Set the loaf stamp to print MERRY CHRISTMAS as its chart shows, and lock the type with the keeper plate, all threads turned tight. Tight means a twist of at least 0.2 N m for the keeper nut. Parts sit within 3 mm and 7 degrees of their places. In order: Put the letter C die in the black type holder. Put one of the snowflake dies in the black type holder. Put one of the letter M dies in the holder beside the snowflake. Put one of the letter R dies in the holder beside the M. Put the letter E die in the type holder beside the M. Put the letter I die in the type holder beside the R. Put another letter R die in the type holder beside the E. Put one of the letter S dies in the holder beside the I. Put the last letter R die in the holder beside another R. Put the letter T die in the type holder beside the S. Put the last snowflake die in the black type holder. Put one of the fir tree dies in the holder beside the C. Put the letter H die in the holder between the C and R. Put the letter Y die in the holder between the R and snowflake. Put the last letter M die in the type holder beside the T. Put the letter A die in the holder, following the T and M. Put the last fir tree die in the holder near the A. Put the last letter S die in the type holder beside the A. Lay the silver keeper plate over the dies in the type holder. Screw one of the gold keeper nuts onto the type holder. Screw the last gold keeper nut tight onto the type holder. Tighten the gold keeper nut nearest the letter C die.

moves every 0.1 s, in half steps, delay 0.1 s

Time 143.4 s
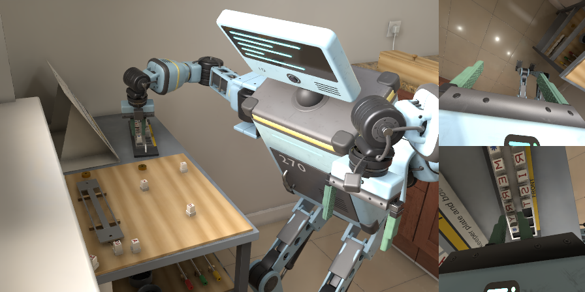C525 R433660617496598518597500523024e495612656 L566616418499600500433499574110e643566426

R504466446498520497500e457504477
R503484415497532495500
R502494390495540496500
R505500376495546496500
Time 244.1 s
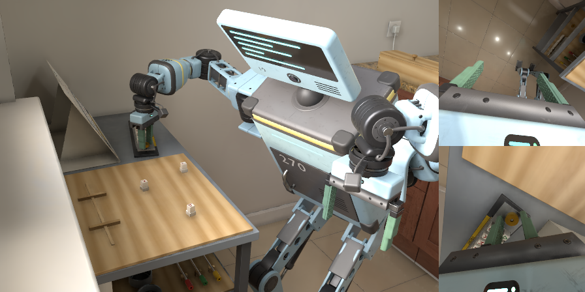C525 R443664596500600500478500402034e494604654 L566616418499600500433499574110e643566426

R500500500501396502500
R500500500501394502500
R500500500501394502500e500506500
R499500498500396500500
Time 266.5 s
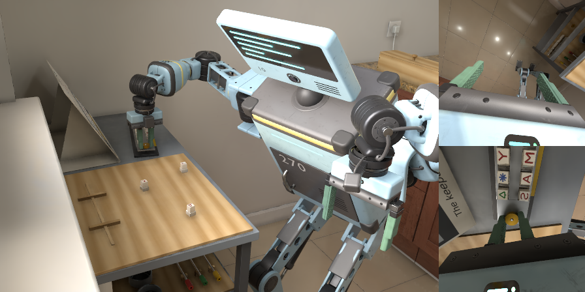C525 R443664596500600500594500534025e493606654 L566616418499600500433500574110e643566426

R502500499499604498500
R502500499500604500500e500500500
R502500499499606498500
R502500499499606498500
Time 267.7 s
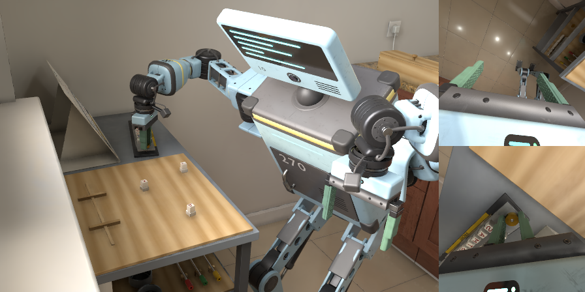C525 R444664595500600500456500410026e493604654 L566616418499600500433499574110e643566426

R500500500500550500500
R500500500498538501500
R500500500500536500500
R500500500500536500500
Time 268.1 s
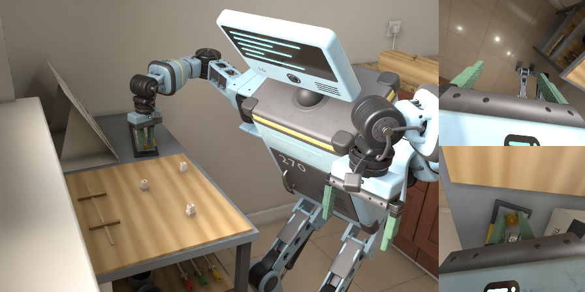C525 R443664595500600500425500433026e494603654 L566616418499600500433499574110e643566426

R500500500499542498500e497504499
R500500500499564498500
R500500500500590500510
R501500502500604500508e503498501
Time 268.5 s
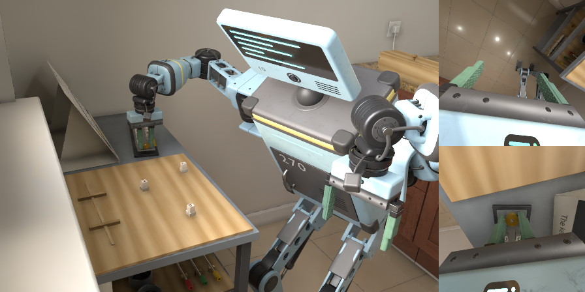C525 R443664595500600500405500468026e493603654 L566616418499600500433500574110e643566426

R501500502500598500500
R500500500500548500500
R500500500500496500500
R500500500500472500500
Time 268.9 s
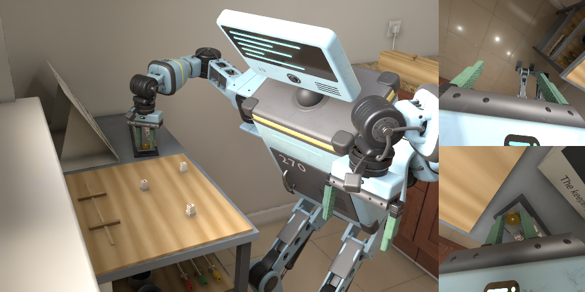C525 R443664595500600500402500518033e493603654 L566616418499600500433499574110e643566426

R500500500500466500500
R500500500500466500500
R500500500500462500500e502506503
R500500500500440500500
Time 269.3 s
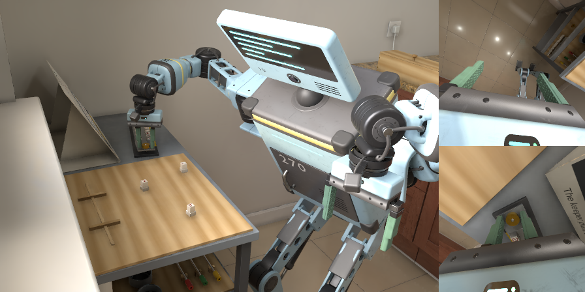C525 R443664595500600500400500493033e494603654 L566616418499600500433499574110e643566426

R500500500500416500500
R500500500500404500500e501504502
R500500500501402502500
R499500498501402502500
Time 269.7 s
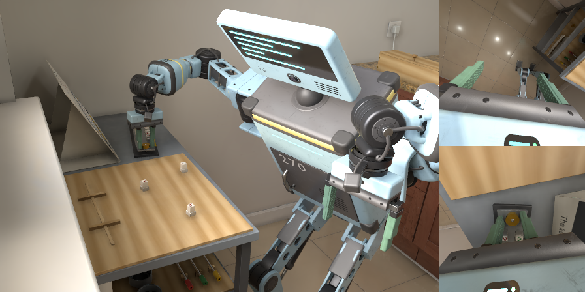C525 R443664595500600500423500436033e494604654 L566616418499600500433499574110e643566426

R500500500501416502466e501506502
R500500500500482500500
R500500500499556498500
R500500500499590498500
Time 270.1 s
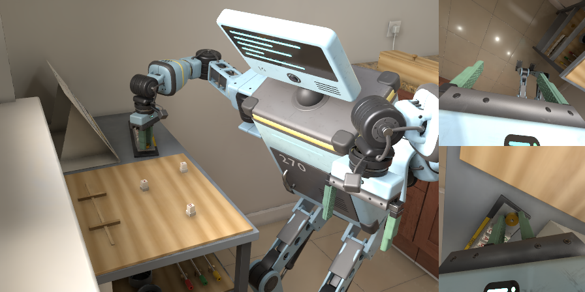C525 R443664595500600500448500414026e494604654 L566616418499600500433499574110e643566426

R500500500500598500500e500500500
R500500500500598500500
R500500500500598500510
R501500502499596498508
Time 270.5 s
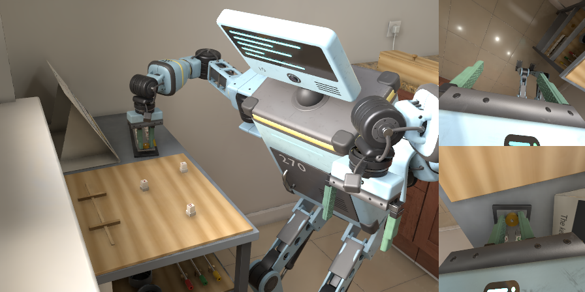C525 R443664595500600500405500470026e493603654 L566616418499600500433499574110e643566426

R500500500497590499500e504498502
R500500500498558501500
R500500500500520500500
hold
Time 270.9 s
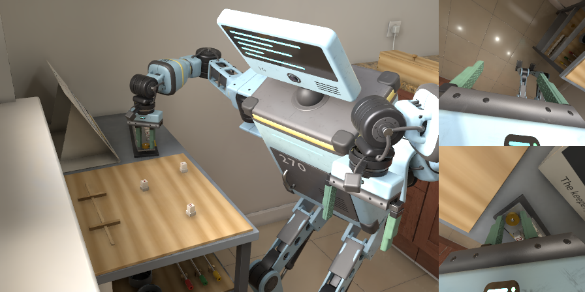C525 R443664595500600500402500522034e494603654 L566616418499600500433499574110e643566426

hold
hold
hold
R500490500500500500506
R500480500
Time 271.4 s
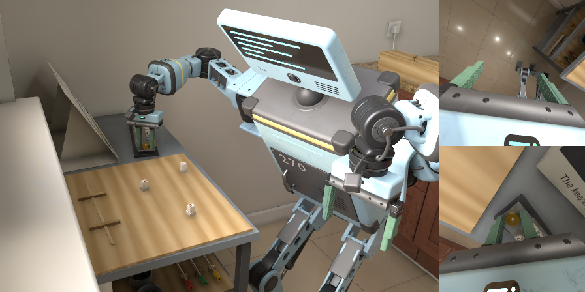C525 R443663595500600500402500522040e494603654 L566616418499600500433499574110e643566426

R500468504500496500500
R499464513500490500500
R492474529500476500500e514502508
R487488546500460500500
